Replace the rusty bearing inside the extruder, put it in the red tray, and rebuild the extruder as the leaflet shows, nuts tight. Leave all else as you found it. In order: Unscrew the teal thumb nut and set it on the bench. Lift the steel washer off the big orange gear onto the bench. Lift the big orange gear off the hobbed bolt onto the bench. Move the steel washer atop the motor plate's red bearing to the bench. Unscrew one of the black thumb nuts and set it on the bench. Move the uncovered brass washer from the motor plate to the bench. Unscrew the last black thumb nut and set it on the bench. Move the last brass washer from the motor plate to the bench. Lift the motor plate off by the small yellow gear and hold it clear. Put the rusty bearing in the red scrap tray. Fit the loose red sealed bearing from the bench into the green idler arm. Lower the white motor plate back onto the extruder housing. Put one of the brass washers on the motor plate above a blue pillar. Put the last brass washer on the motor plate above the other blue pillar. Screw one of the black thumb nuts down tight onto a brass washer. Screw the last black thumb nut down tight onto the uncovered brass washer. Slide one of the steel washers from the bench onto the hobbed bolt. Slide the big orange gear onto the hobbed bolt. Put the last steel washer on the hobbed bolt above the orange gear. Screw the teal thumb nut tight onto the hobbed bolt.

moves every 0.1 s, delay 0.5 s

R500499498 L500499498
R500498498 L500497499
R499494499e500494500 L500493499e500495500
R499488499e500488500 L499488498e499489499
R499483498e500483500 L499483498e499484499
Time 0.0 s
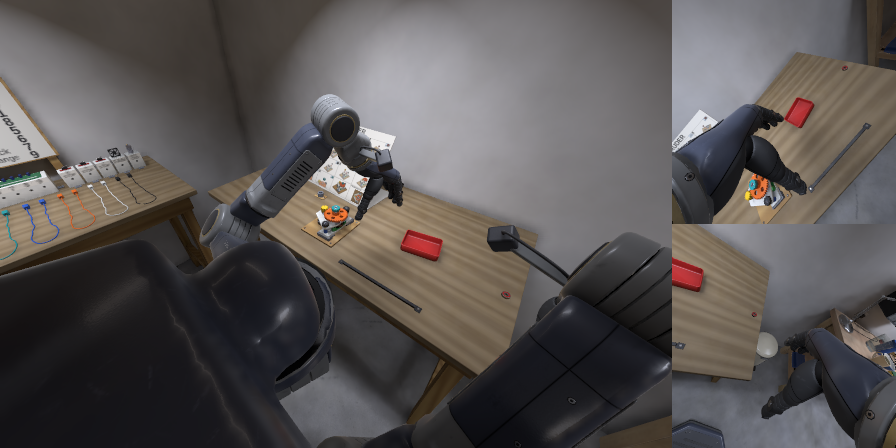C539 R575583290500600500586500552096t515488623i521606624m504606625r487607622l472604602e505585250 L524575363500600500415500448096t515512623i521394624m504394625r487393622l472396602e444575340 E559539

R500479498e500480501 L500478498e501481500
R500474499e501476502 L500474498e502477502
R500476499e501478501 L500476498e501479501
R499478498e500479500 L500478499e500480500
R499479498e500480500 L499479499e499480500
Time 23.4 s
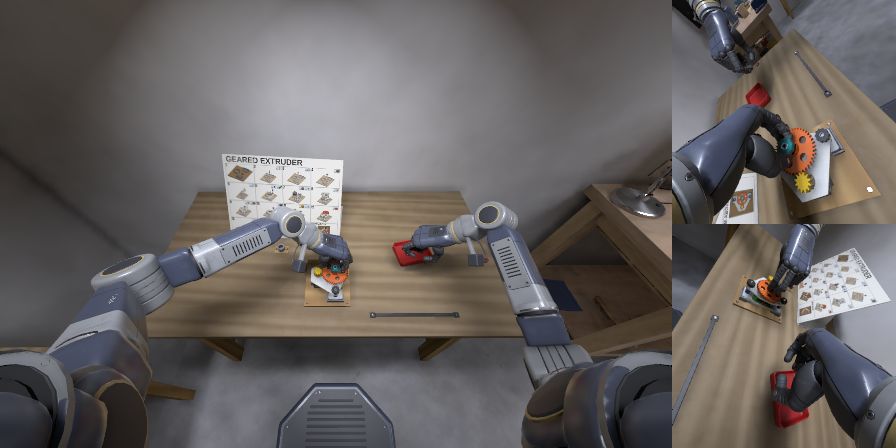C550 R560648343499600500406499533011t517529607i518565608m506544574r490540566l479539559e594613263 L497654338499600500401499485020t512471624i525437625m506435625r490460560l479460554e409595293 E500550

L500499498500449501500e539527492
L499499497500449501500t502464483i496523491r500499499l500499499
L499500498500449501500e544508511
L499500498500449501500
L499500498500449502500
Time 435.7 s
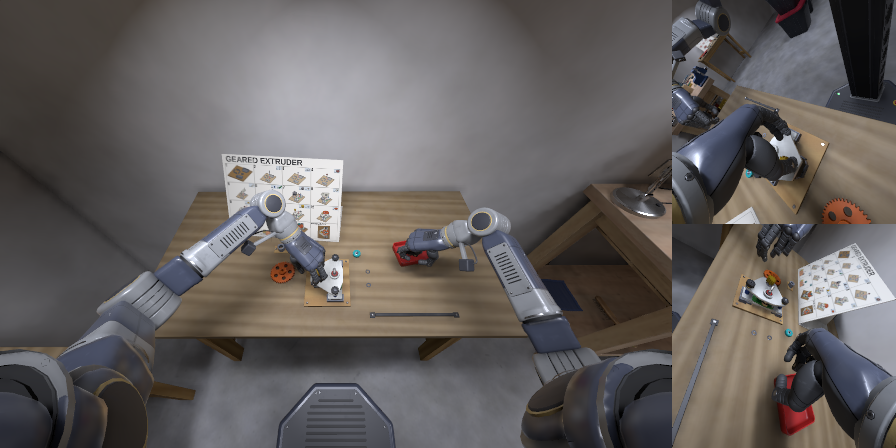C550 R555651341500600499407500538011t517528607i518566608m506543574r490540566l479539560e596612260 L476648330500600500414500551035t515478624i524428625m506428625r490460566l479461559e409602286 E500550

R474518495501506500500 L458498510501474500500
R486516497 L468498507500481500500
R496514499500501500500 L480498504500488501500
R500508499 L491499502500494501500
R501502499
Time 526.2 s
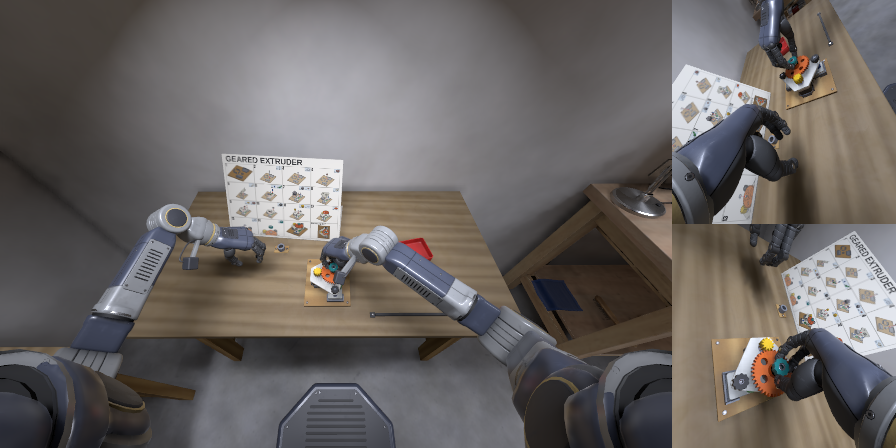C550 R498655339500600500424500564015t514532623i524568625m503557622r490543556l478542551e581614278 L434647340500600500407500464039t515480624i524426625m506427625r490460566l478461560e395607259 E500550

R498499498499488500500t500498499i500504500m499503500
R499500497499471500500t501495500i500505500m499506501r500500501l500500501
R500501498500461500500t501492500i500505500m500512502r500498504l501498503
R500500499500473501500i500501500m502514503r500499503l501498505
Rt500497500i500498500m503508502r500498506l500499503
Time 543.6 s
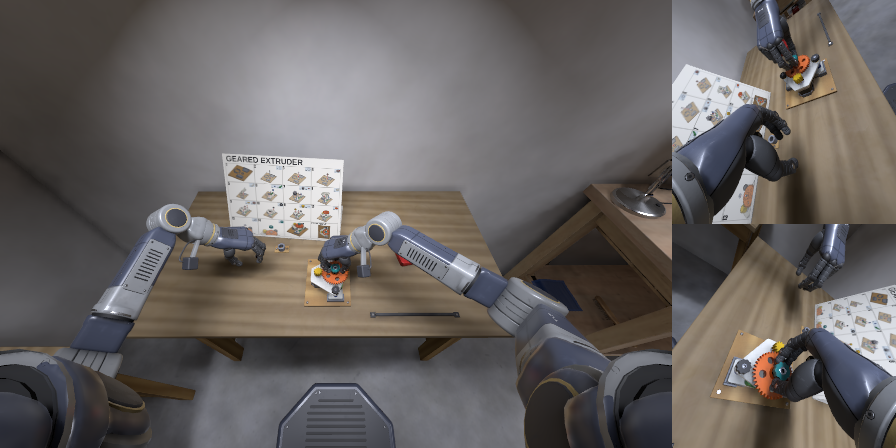C550 R498654338500600500403500523024t515526625i524564626m506566626r490541566l478540559e585604288 L434647340500600500407500464039t515480624i524426625m506427625r490460566l478461560e396607259 E500550

R501499499500512500500i494482492m502474487l500500498e501503495
R502499500500508500500r500500497l500500498
R502499502501504500500
Rt510543476r500501497l500501498
hold
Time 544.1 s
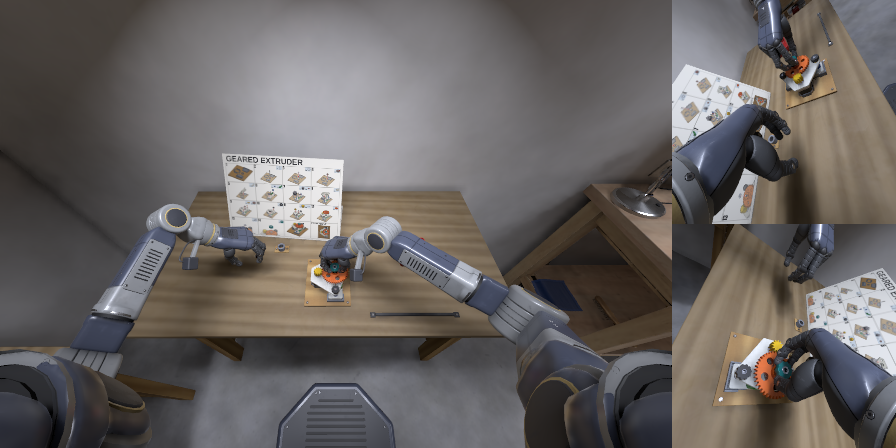C550 R498654338500600500408500539016t513531623i526559624m502567625r490541562l479540556e585606285 L434647340500600500407500464039t515480624i524426625m506427625r490460566l478461560e396607259 E500550

R501499500500501500500
R501500500500504500500t511543476m498473486r499501499l500501499
R501500500500507500500
R502499500500506500500
Rt512543476r500501499l500501499
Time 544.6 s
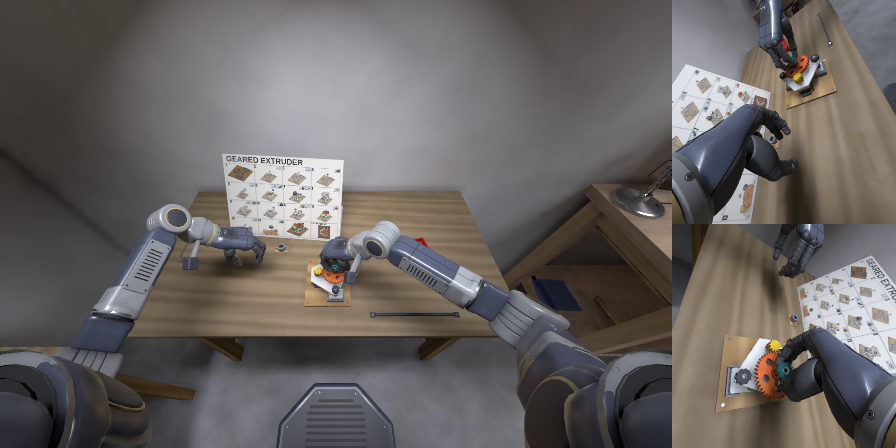C550 R498654338500600500412500548017t512531623i525559624m507567625r491541558l479540553e586607283 L434647340500600500407500464039t515480624i524426625m506427625r490460566l478461560e396607260 E500550

hold
hold
R501499500500505500500t514543476m497472485
R501499499500508500500
R502499499500506500500
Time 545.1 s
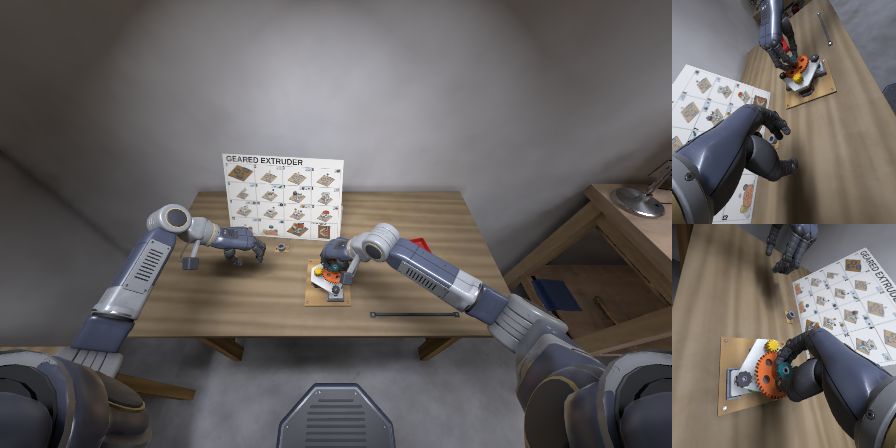C550 R498654338500600500416500554017t511531623i525558624m508568625r490542557l478542552e585609282 L434647341500600500407500464039t515480624i524426625m506427625r490460566l478461560e396607260 E500550

hold
hold
R501499499500506500500t516543475
R501500499500510500500
R502499499500507500500
Rt517543475m497470484
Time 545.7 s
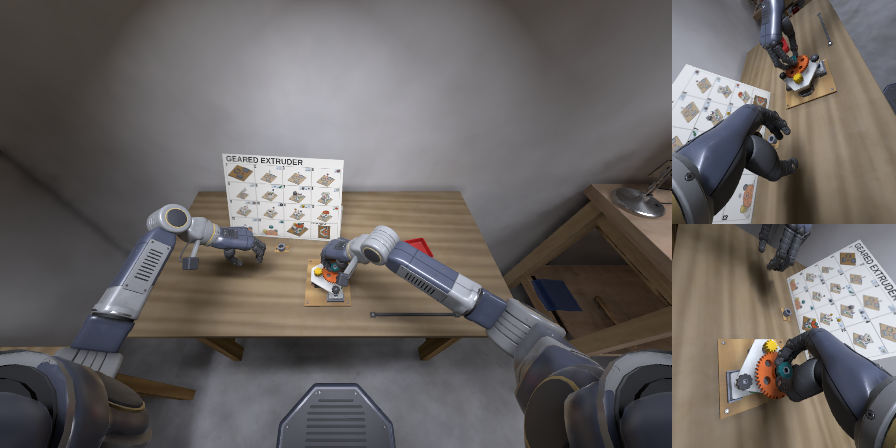C550 R498654338500600500420500560016t510532623i525558624m508568625r490543556l478542551e585610280 L434647340500600500407500464039t515480624i524426625m506427625r490460566l478461560e396607260 E500550

hold
hold
R502500500500504499500t499534480i497486494m500476490
R501500498500507500500t496523486i496479491m500493499
R501501497500505500500t497523486
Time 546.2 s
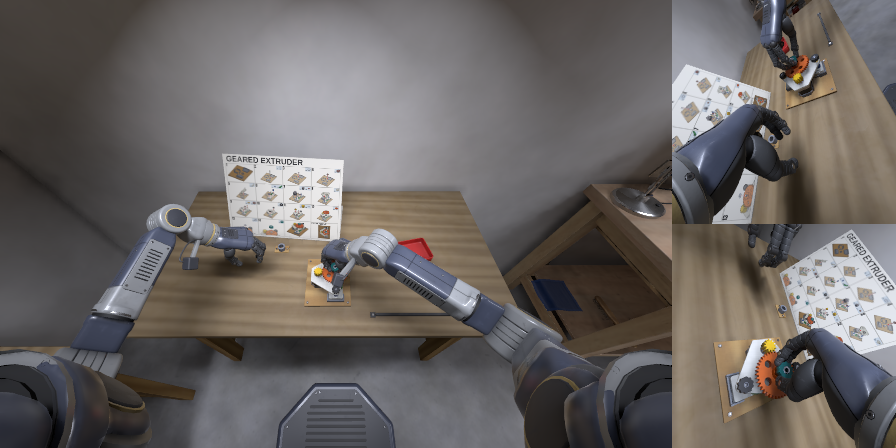C550 R498654337499600500426499567016t511532623i525558624m508569625r490543556l478542551e583612279 L434647340500600500407500464039t515480624i524426625m506427625r490460566l478461560e396607260 E500550

Rt499523485i492477490m500493497
Rt501523484i494475489m499492496
Rt501523484i495474488
Rt502524484i496473488
Rt501522485i495475489m499493497r500501499l500500499
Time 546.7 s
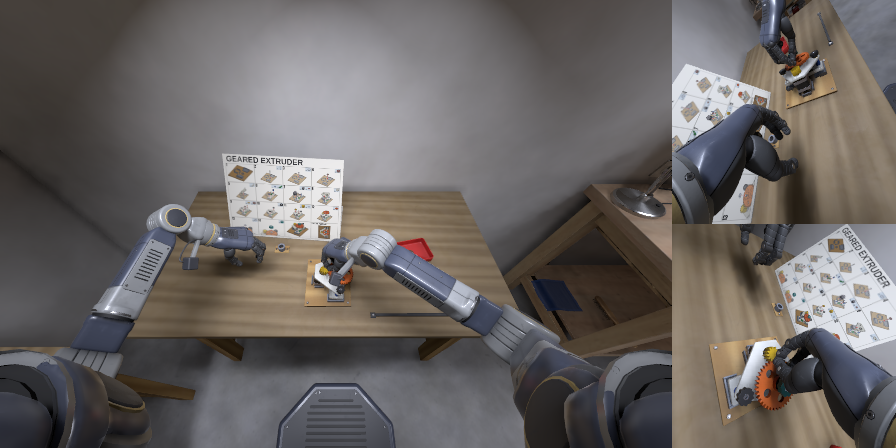C550 R498654338500600501430499571000t523553616i527557624m505546617r490543556l478542551e583613277 L434647340500600500407500464039t515480624i524426625m506427625r490460566l478461560e396607259 E500550

R501499499500500500500t500516490i496479492m499496500r500501498l500501498
Rt499509494i497483494m500499501r500501498
R502501498t498502498i497487496m500502502r499501498l500501498
Rt498494502i498494499m501505503r499501498
Rt497487504i499498500m501509505l500500499
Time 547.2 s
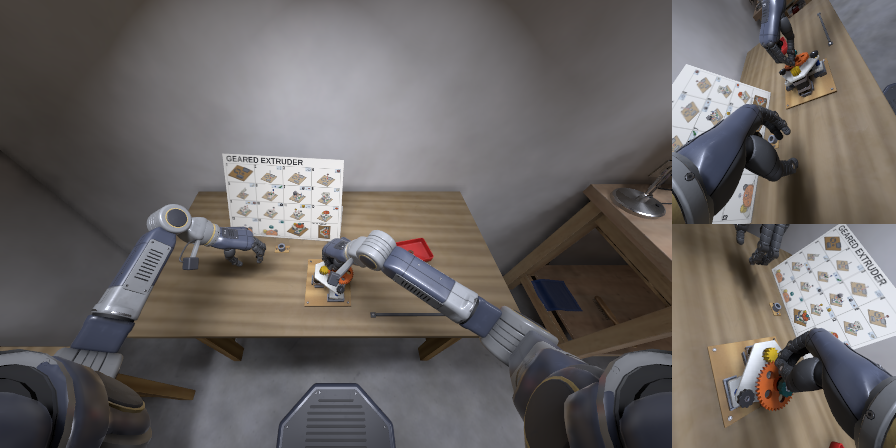C550 R498654338499600501431499572000t520554617i524558625m506545618r490543556l478542551e582613278 L434647340500600500407500464039t515480624i524426625m506427625r490460566l478461560e396607259 E500550

Rt497487504i499499500r500500502l501498502
Rr500499504l501498504
Rm500503502r500498505l501498505
Rt499510496i498490496m499493496r500498504
Rt502526486i495482491m498485491r500499502l501499502
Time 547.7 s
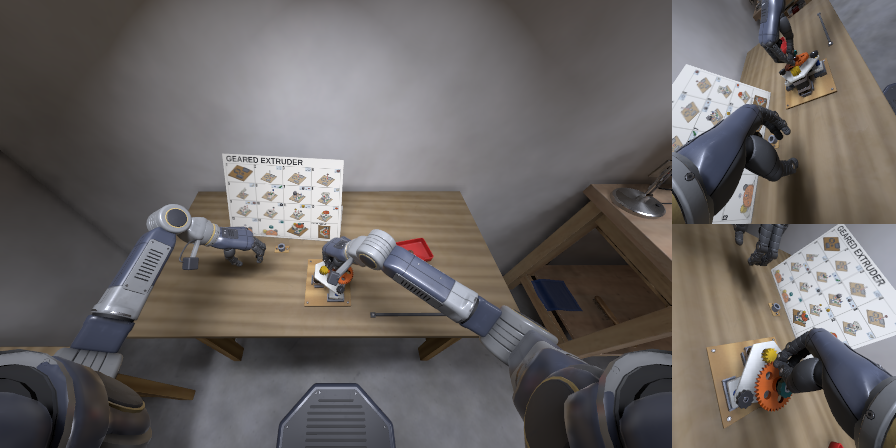C550 R497653339499600501431499572000t517552617i525555626m505545620r490544553l477544548e582613278 L434647340500600500407500464039t515480624i524426626m506427625r490460566l478461560e396607259 E500550

Rt504533479i494478488m498481488r500501500l501500500
Rr500501498l500501499
Rt504531479m497483489l500501498
Rt498491505i500499501m500503502r500498508l501498507
Rt499491505
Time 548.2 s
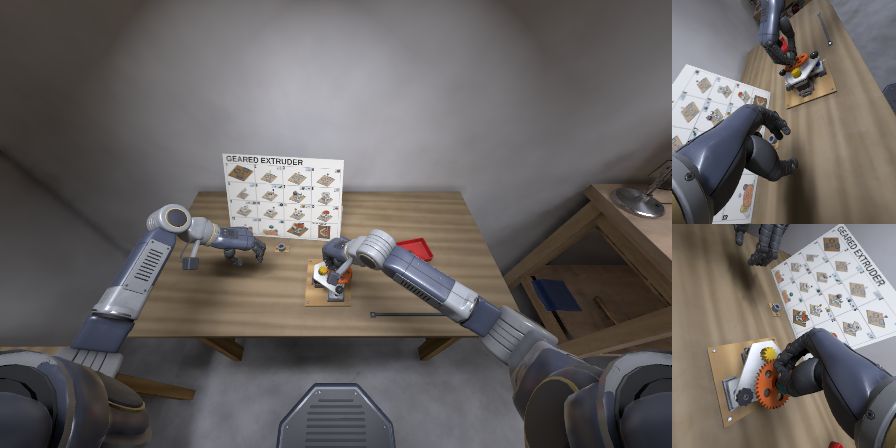C550 R497653338499600501431499573000t517546619i524553626m506552624r490542558l478541553e582613278 L434647340500600500407500464039t515480624i524426625m506427625r490460566l478461560e396607260 E500550

Rt500497502i499495498m500499500r500499506l500499505
Rt502516492i495483492m499487493r500501499l500500499
Rt505531480i493476487m498480488r500500497
Rt505534476i493475486m497479486r500500497l501500497
Rm496480487r500500497
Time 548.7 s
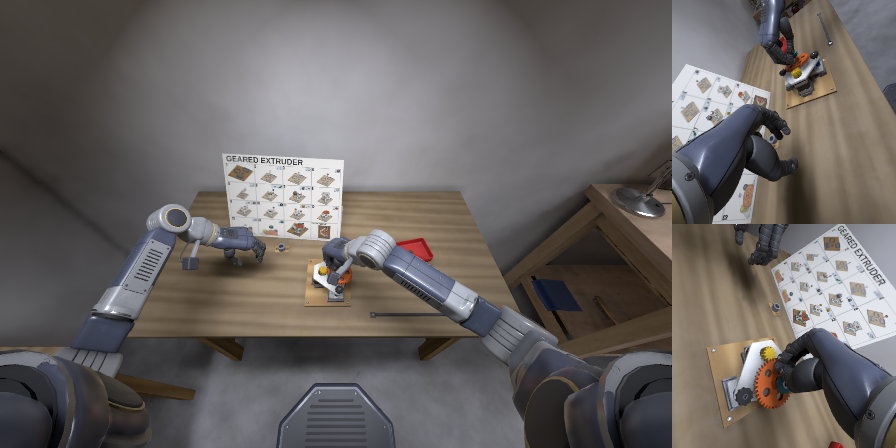C550 R497653338499600501431499573000t516550619i524553626m506552624r490541559l478541554e582613278 L434647340500600500407500464039t515480624i524426625m506427625r490460566l478461560e396607259 E500550

Ri493477487r500500497l501501498
Rm498480487r500500497l500501498
Rr500501497l500500498
R500501498t506531477i493478488r500501497l500500498
R499501498l500501498
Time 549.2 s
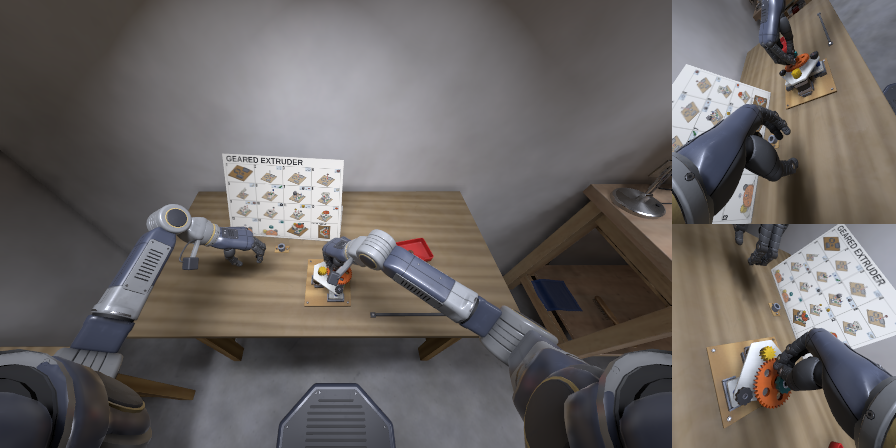C550 R497653338499600501431499573000t516551620i524552625m506551624r490540563l479539557e582613278 L434647340500600500407500464039t515480624i524426625m506427625r490460566l478461560e396607259 E500550

R499500497r500501498l500501498
R498500498t505526482i494481490m498483489r500501497l500501498
R497501498t503519487i496485493m498487492l500501498
R497501498t501512492i497489496m498490496r500501498l500501498
R497500497t500506495i501491497m497495498r499501498l500501498
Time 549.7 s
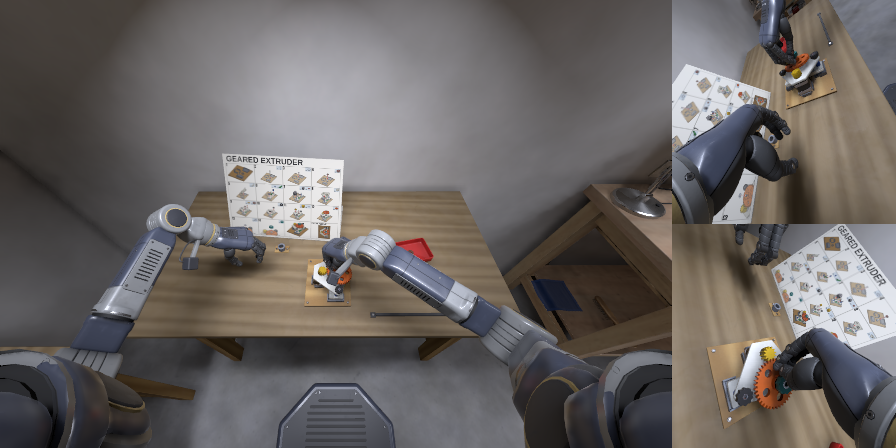C550 R497654338499600501431499572000t516552620i524551625m506551624r490541558l479540553e582613278 L434647340500600500407500464039t515480624i524426625m506427625r490460566l478461560e396607259 E500550

R497500498t502518490i501483493m498490495r499501499l500501499
R497500498t505529480i495479489m501484490r499501501l500500501
R497500499t506530478i493480488m502484489
R497500498t506523483i495484490
R498500498t506521485i496484491m499486490
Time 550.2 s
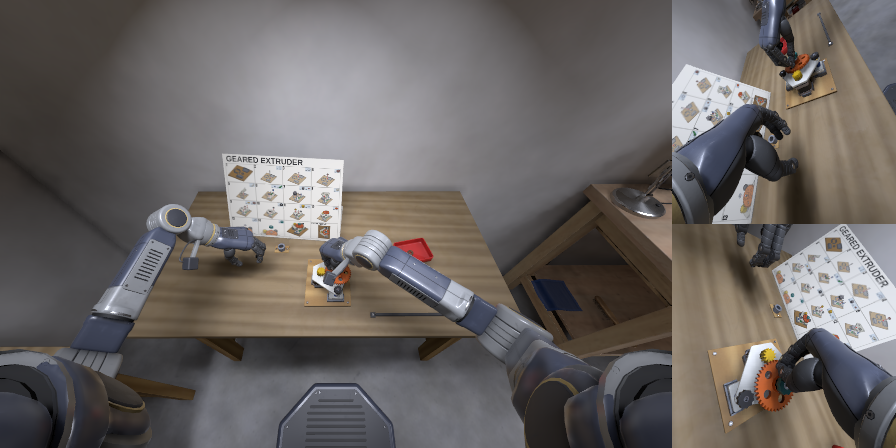C550 R495654338499600501431499572000t515550620i522553626m504550623r490542555l478542550e581613279 L434647340500600500407500464039t515480624i524426625m506427625r490460566l478461560e396607259 E500550

R498500498t505521485i495484491m499486491
R498500498i496485491m499488492
R498500499t503516489i497487492m499491494r500501499l500500499
R498499499t501509495i498492495m499495496r500501498l500501498
R499499499t500502500i501496497m499502501r500501498
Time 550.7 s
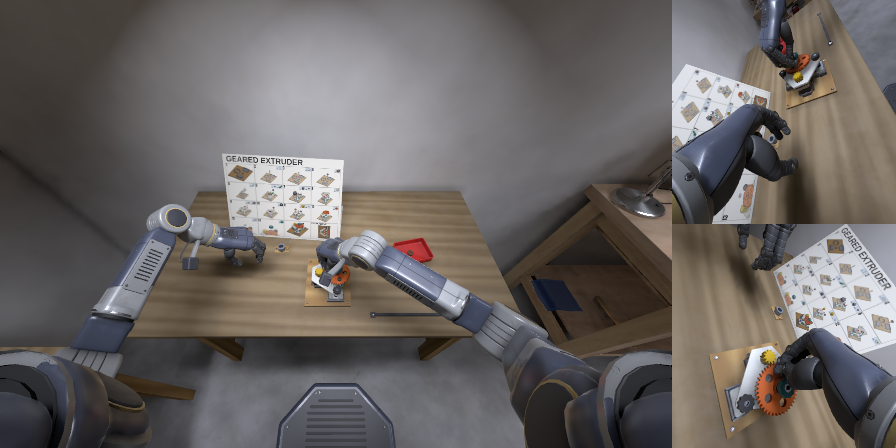C550 R493654338499600501431499572000t516560615i522545622m505545621r489543555l477542550e579613280 L434647340500600500407500464039t515480624i524426625m506427625r490460566l478461560e396607259 E500550

R500499499t498495504i501501499m499507504r500501498l500501498
Rt495487507i501504500m498509504r500501498l500501499
Rt497481509i501507502m499510505r500501500l501500501
Rt497482508r500499503l501498503
Rt497484506i501504501r500498504l502497504
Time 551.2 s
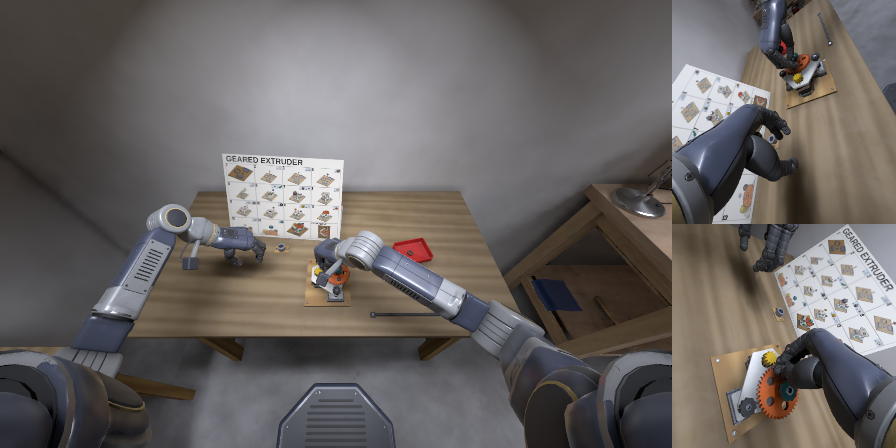C550 R491654338499600501431499572000t518559616i525545621m506542618r490544554l477543549e578613281 L434647340500600500407500464039t515480624i524426625m506427625r490460566l478461560e396607259 E500550

Ri502503501r500498504l501498504
R500499499t496484505r500499503l501499503
R500494499r500500503l501500503
R501489499r500500502
R501485498t496485504l500500501
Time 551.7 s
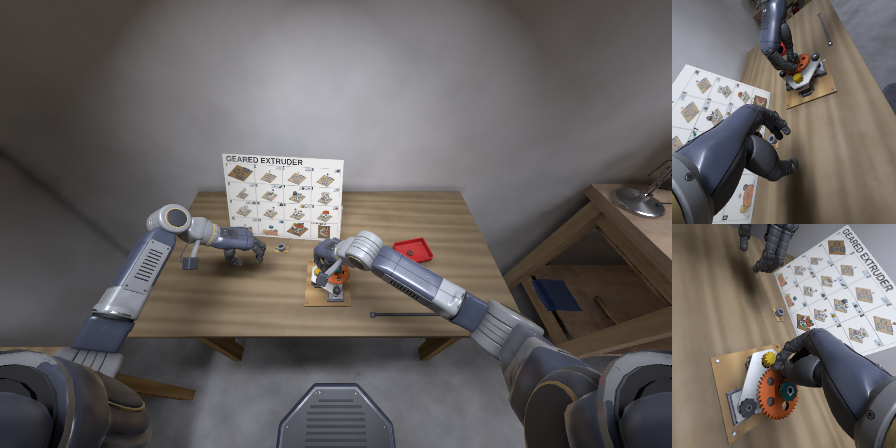C550 R491654338499600501431499572000t516557620i525550622m504548621r490543555l478542550e578613281 L434647340500600500407500464039t515480624i524426625m506427625r490460566l478461560e396607259 E500550

R500485498i502503501
R500490499
Rt495486504
R501499499i501502501
hold
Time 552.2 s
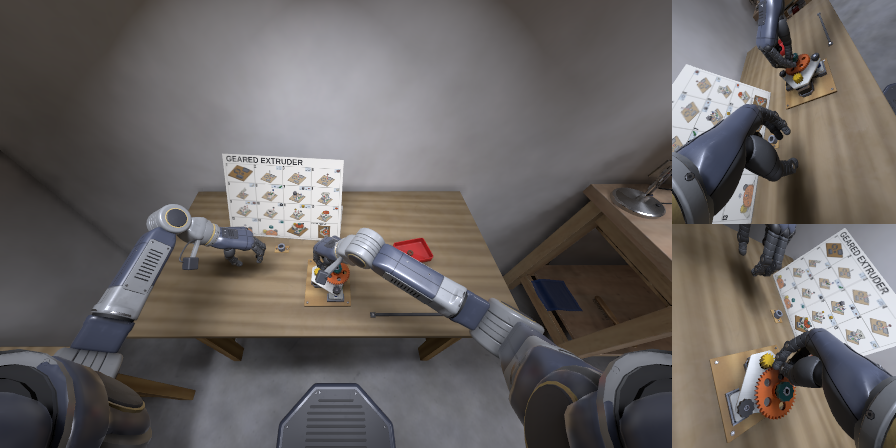C550 R491651338499600501431499572000t516555620i526550622m504548621r490542560l479541554e578613281 L434647340500600500407500464039t515480624i524426625m506427625r490460566l478461560e396607259 E500550

Rt496489503
Rm499506502
hold
R501500499
Ri499499500
Rt502514494i496492498m500493497l501500501
Rt505532482i493485494m500484492l501500500
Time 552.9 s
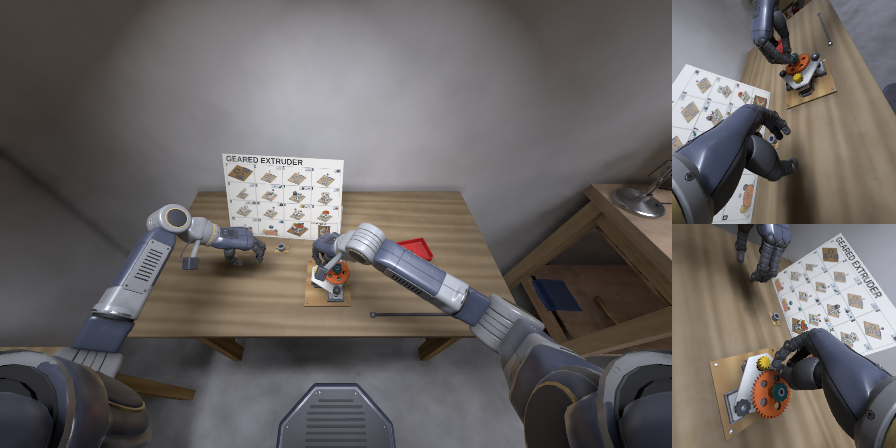C550 R491648338499600501431499572000t515550621i528553623m504549621r490542560l478540555e578612283 L434647340500600500407500464039t515480624i524426625m506427625r490460566l478461560e396607259 E500550

Rt507539473i493481490m500481488r500500498l500500498
R502499499500498500500t505530478i495487493m497484490l500500498
R503499499500493500500t499508493i499500499m495496496r500499501l500500501
R505500499500487500500t499479503i505520503m496513501r500498504l501499504
R507500499500481500500t501466505i506527504m496522502r500497504l500499503e513486509
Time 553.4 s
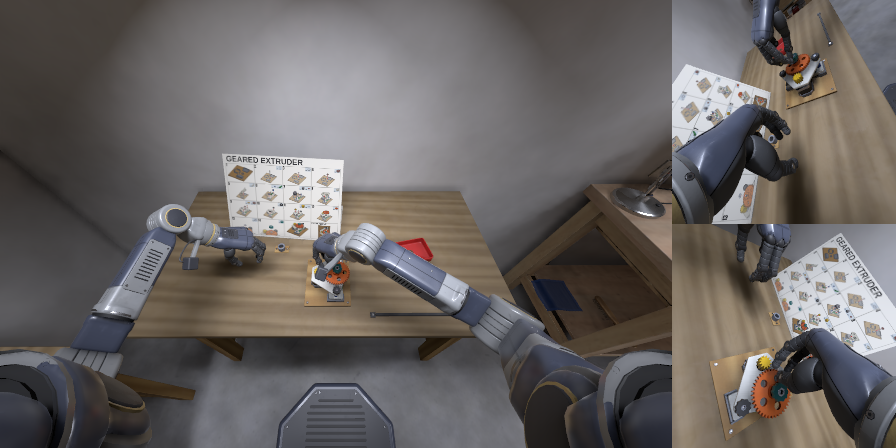C550 R491648338499600501431499572000t512544623i527550623m503553623r490542560l478540555e578612283 L434647340500600500407500464039t515480624i524426625m506427625r490460566l478461560e396607259 E500550

R509499498500476500500t500467506i504525504m499521504r500498503
R510499498500473500500t500483502i500512501m500511502r500500502l500500502
R510499498500471500500i499503500m501502500
R510499498500470500500t501500500r500501501
R509499498500472500500t501501500i499499499m501499499r500501501l501500501
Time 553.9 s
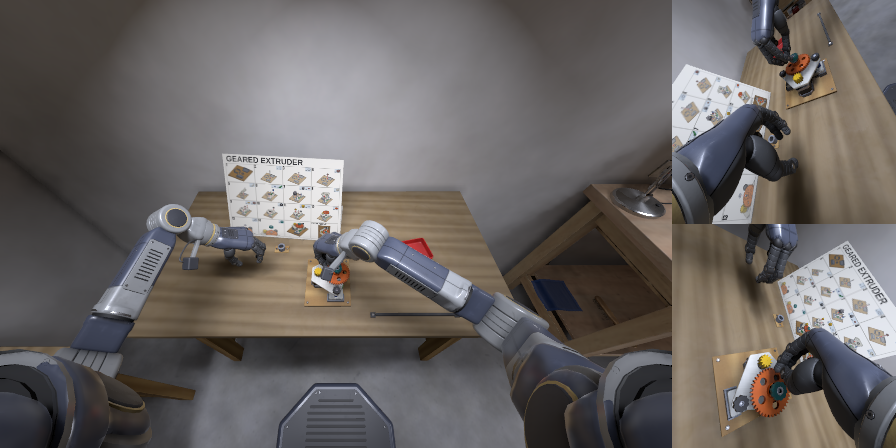C550 R492648338500600501424499564000t513549618i524550622m505556623r490541561l478540555e580610284 L434647340500600500407500464039t515480624i524426626m506427625r490460566l478461560e396607260 E500550

R507499498500477500500i499499500r500501501
R505500498500483500500t501501501m501499500l500500501
R504499498500489500500t500501500i499500500r500500501
R503499498500494500500t500501500m500499500
Rt500501500m500499500
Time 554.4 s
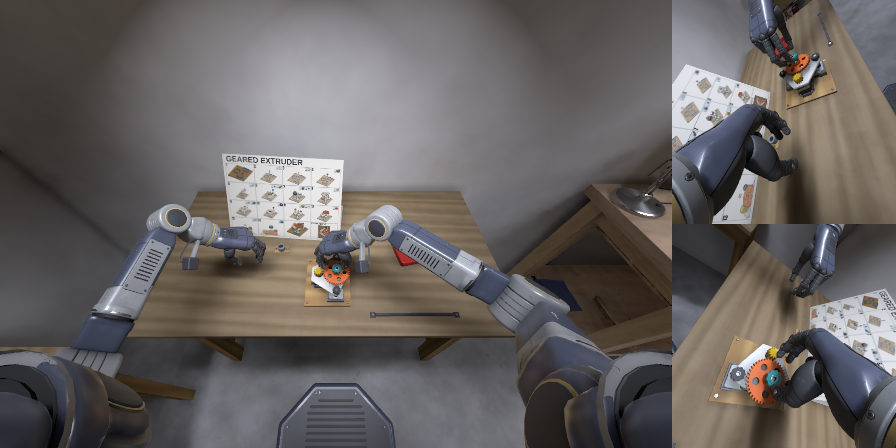C550 R497648338500600500402500518043t514517624i526575626m505576626r490539565l478539558e585602289 L434647340500600500407500464039t515480624i524426625m506427625r490460566l478461560e396607259 E500550

R500500499500499500500
Rt501501500i499499500
Rm500499500
hold
R501499498t500501500
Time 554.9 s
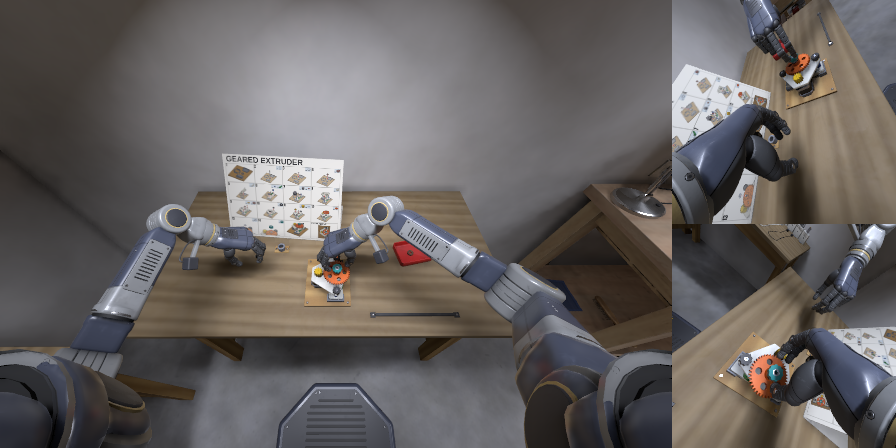C550 R500648337500600500401500490040t514519624i525574625m506574626r490540566l478539559e584599293 L434647340500600500407500464039t515480624i524426626m506427625r490460566l478461560e396607259 E500550

hold
hold
R500501499500514500500
R500502499500527500500e511508485
R500502499500531500500
R500503499500529501500
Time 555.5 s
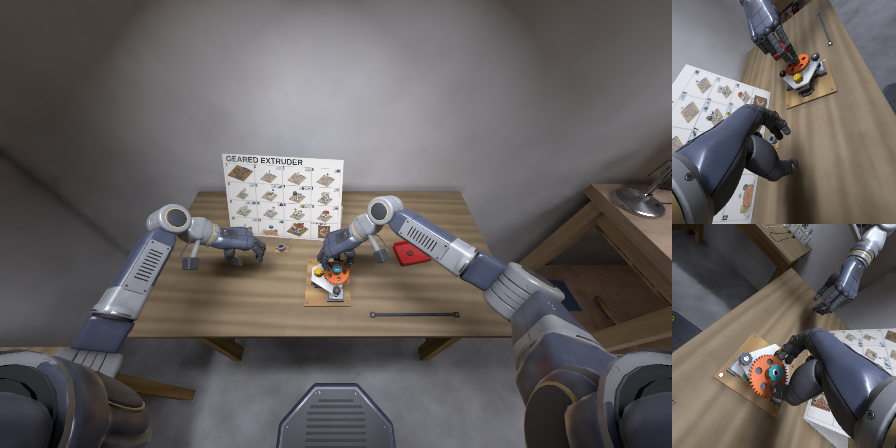C550 R500648337500600500401500489038t515520624i524573625m506573626r490540566l478539559e583599293 L434647340500600500407500464039t515480624i524426625m506427625r490460566l478461560e396607259 E500550

R500505499500519501500
R500507499
R500508499
R501508499
R501506499
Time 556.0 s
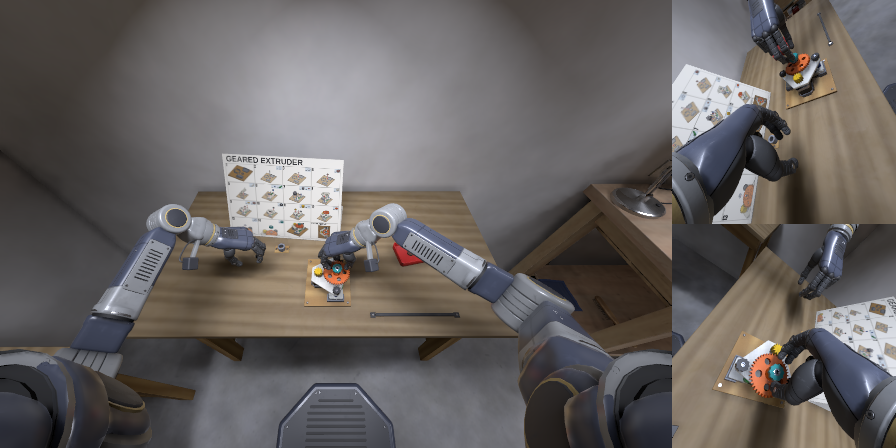C550 R499649337500600500402500521037t515521624i523573625m506573626r490540566l478539559e587602288 L434647340500600500407500464039t515480624i524426625m506427625r490460566l478461560e396607259 E500550

R501503499
R501501499
hold
hold
Rt500503500i500496500m500495500
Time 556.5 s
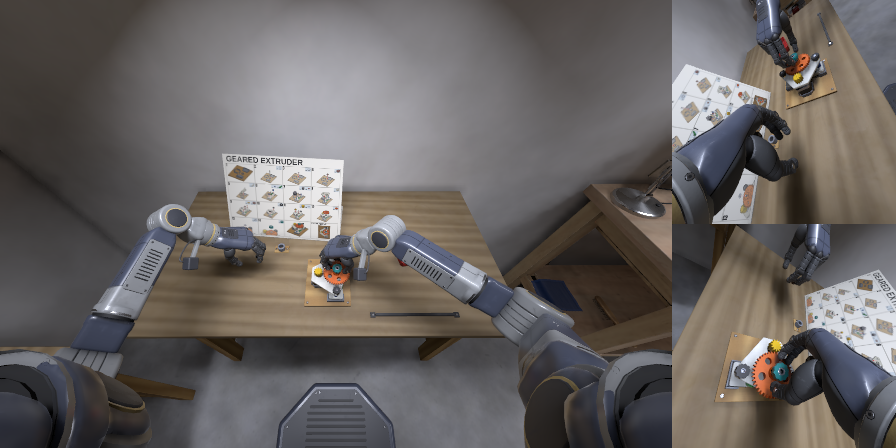C550 R499653337500600500407500537037t515521624i523573625m506573626r490540566l478539559e587606284 L434647340500600500407500464039t515480624i524426625m506427625r490460566l478461560e396607259 E500550

Rt500504500i500495500
Rt500504500i500495500m500494500
Rt500504500i500495500m500494500
Rt500504500i500495500m500499500
Rt500504500i500495500
Rt500501500i500499500m500497499
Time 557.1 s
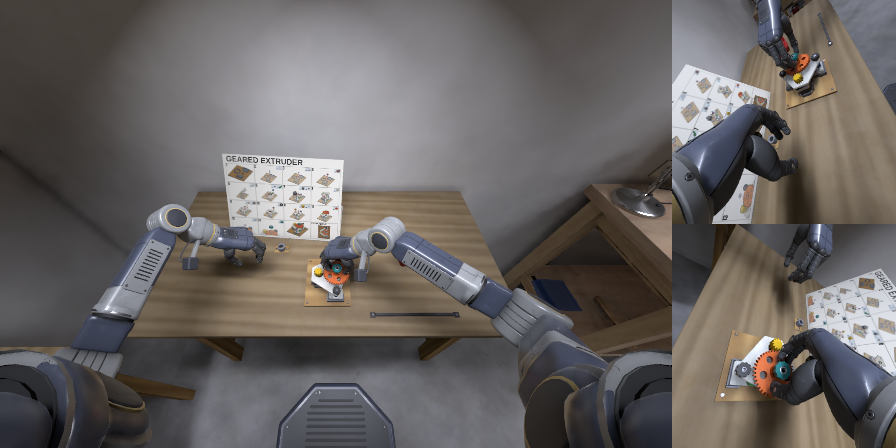C550 R499654337500600500407500537035t515521624i523572625m506572626r490540566l478539559e587606283 L434647340500600500407500464039t515480624i524426625m506427625r490460566l478461560e396607259 E500550

Rt500506499i499497499m500493498r500500498l501500499
Rt500509497i499495498m500492497r500500497l501500497
R500500499m500494498r500500497
R499500499t501510498i500494499m500493498r500500497l501500497
R498499500r500500497
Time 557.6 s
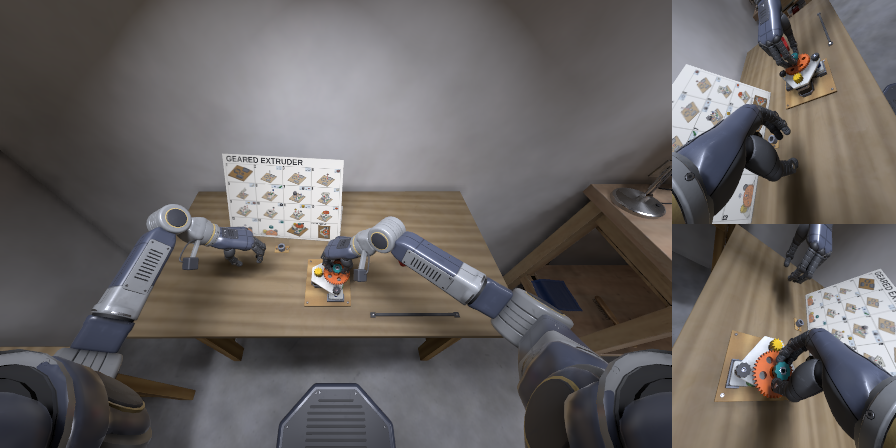C550 R499654337500600500407500537025t515526625i524565626m506567626r490540566l478539559e587606283 L434647340500600500407500464039t515480624i524426625m506427625r490460566l478461560e396607259 E500550

R498499500i499495499r500500497l500500498
R498500500500498500500r500500497l500500498
R498500501500496500500
R498500501500494500500r500501497l500501498
R499500500501491500500t500512497l500501498e499493509
R500500499501489500500t499514496i499494498m500494498
R500501499500487500500t499515496m500493498r499501499l500501499
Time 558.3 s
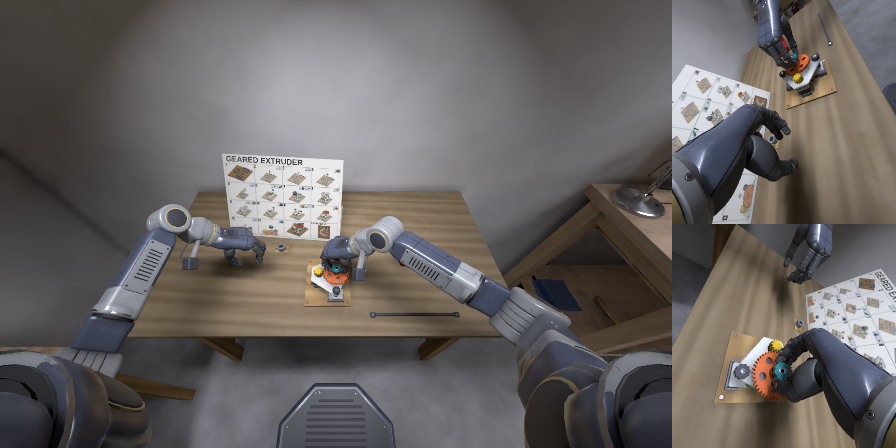C550 R498654338500600500407500537022t516526624i524563626m506565626r490540561l479540555e586606284 L434647340500600500407500464039t515480624i524426626m506427625r490460566l478461560e396607259 E500550

R500501499500486501500i499493498m500493497l500501499
R500502499500486501500m500492497r499502499
R500502499500487500500t497514497
R500502499500488500500
R501503499500490500500
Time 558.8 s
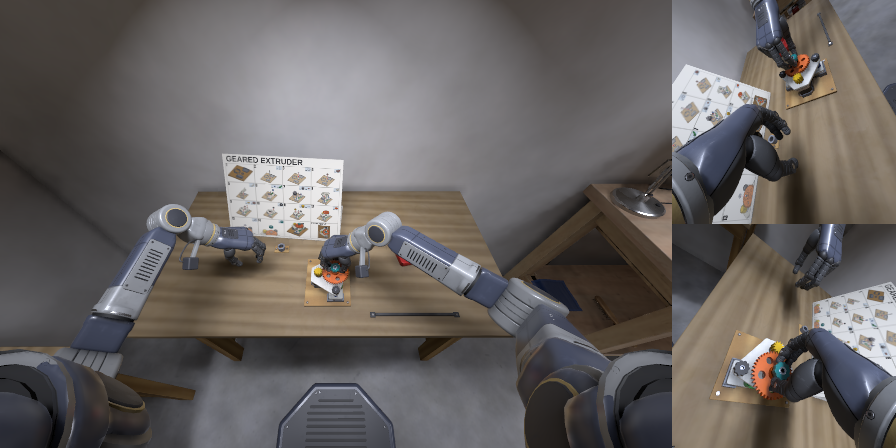C550 R498654338500600500403500523022t517527624i523564626m506564626r491540557l479541552e585603288 L434647340500600500407500464039t515480624i524426625m506427625r490460566l478461560e396607260 E500550

R501503499500491500500
R501503498500492500500
R501503498500494500500
hold
hold
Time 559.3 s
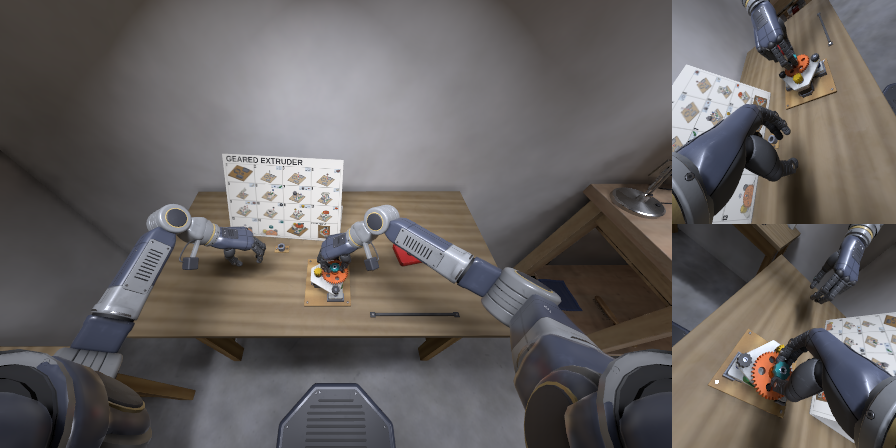C550 R497654339500600500400500499022t517527624i523564626m506564626r490542556l478542551e582601292 L434647340500600500407500464039t515480624i524426625m506427625r490460566l478461560e396607260 E500550

R500503499500497500500
R500503499500494500500
R501503498499493500500t497514496m500493497
R501503498499493500500
R501503498500493500500
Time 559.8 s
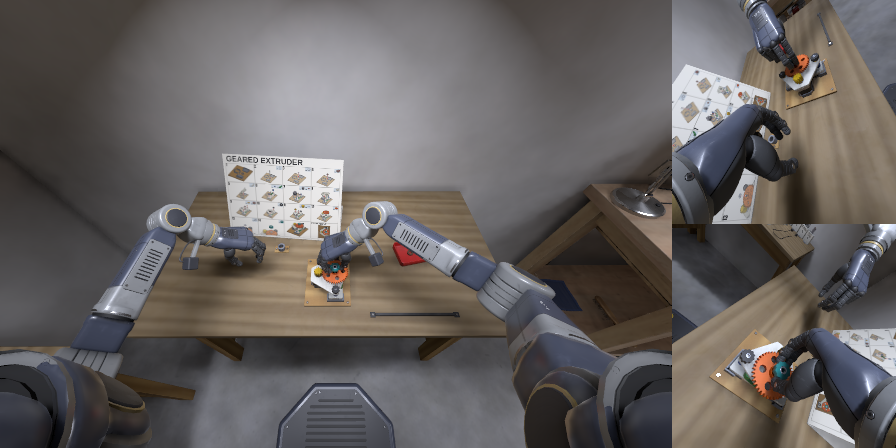C550 R497654338500600500401500487022t517527624i523564625m506564626r490542556l478542551e581600294 L434647340500600500407500464039t515480624i524426625m506427625r490460566l478461560e396607260 E500550

R501503499500493500500e496495506
R500502499500493500500
R501503498500493500500
R501503498
hold
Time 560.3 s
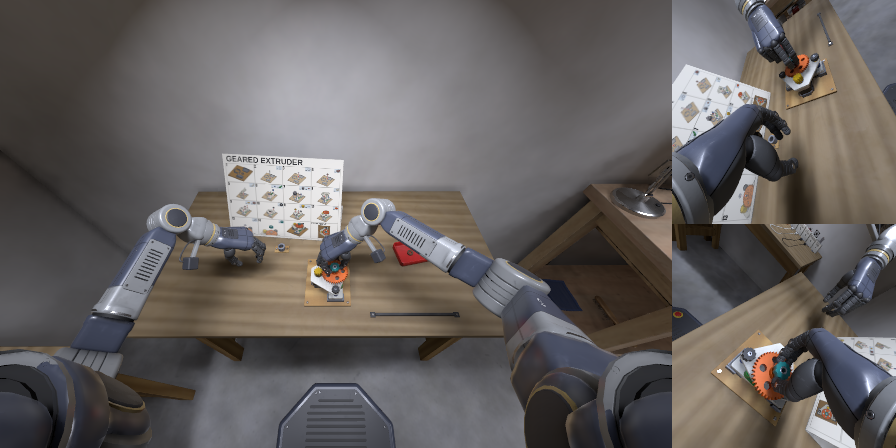C550 R497654338500600500403500478022t516528624i523564625m506565626r490542556l478542551e579599296 L434647340500600500407500464039t515480624i524426626m506427625r490460566l478461560e396607260 E500550

hold
R501502498500497500500
R501502498500495500500
R501502499500494500500
R501502499500494500500
